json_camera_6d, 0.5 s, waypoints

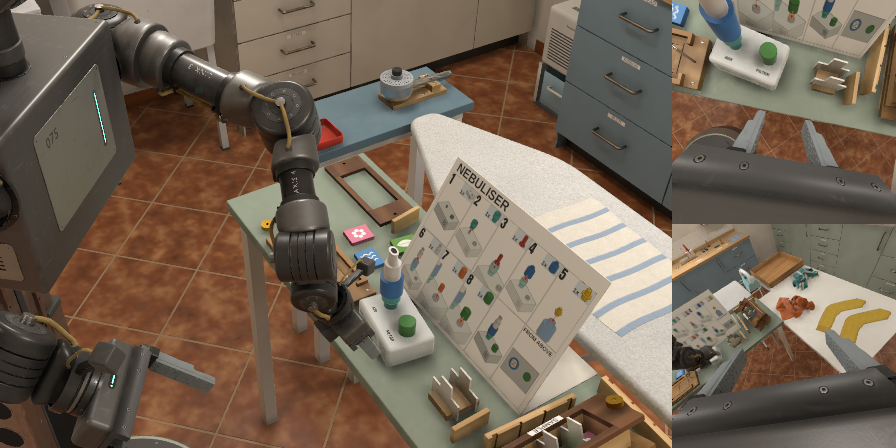R -156 223 887, 83 43 35, -2 67 -75, 110. L 48 202 1405, 39 53 75, 50 56 -66, 52. Camera 1213, -1 -76 -65
{"right": {"position": [-0.156, 0.223, 0.887], "rotation": [0.554, -0.613, -0.564, -0.022, 0.666, -0.746], "gripper": 0.110}, "left": {"position": [0.048, 0.202, 1.405], "rotation": [0.769, -0.637, 0.049, 0.503, 0.557, -0.661], "gripper": 0.052}}

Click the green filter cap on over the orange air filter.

{"done": true}
